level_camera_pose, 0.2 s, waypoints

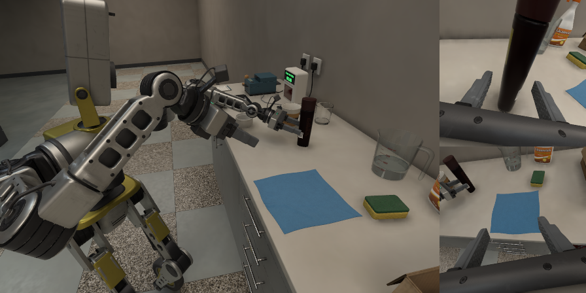R 39 261 500, 71 62 34, 43 0 -90, 78. L 312 473 932, 88 26 -41, -42 0 -91, 64. Camera 550, -2 51 86, 100 4 0
R510565375571562534543500410078 L578618483588526459458500409064

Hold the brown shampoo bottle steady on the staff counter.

L585620480588526459458500409064
